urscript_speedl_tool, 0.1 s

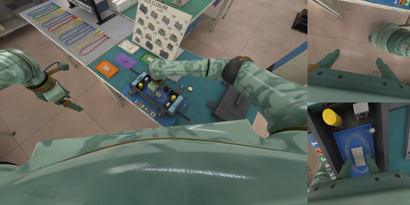R 19 565 325, -1 100 1, 63 0 78, 42. L -363 415 193, 1 100 0, 72 -1 -69, 110. Base. Camera 615, 0 92 40, 100 0 0

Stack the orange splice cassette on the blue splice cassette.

speedl(in_tool([-0.009, 0.003, -0.173, 0.00, 0.00, 0.00]), a=5) # right
rq_move(157) # right
speedl(in_tool([0.000, 0.000, 0.000, 0.00, 0.00, 0.00]), a=5) # left
rq_move(0) # left
set_base([0.000, 0.000, 0.00])
